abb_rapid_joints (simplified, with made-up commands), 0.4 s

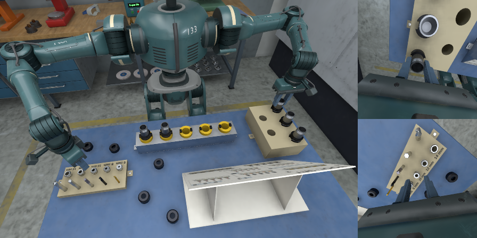R joints 108 71 -120 103 -87 77 -105, 428 -390 111, 0 0 -100, -71 -70 0, 34. L joints 90 106 -96 129 86 -86 22, 266 437 126, 0 0 -100, 0 -100 0, 32. Torso joints 426. Base. Camera 760 -64 690, -64 6 -77, 13 99 -3
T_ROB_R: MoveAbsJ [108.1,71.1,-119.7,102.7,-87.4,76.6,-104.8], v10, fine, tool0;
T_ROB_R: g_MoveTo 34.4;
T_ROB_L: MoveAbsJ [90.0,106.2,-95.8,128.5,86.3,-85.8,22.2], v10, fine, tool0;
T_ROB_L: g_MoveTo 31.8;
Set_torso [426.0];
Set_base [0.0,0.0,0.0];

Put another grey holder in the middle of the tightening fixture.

T_ROB_R: MoveAbsJ [108.1,71.3,-119.7,102.7,-87.4,76.5,-104.9], v10, fine, tool0;
T_ROB_L: MoveAbsJ [91.1,106.5,-92.7,129.0,88.5,-89.2,22.3], v40, fine, tool0;
T_ROB_L: g_MoveTo 20.7;
Set_base [-0.2,-0.2,0.0];
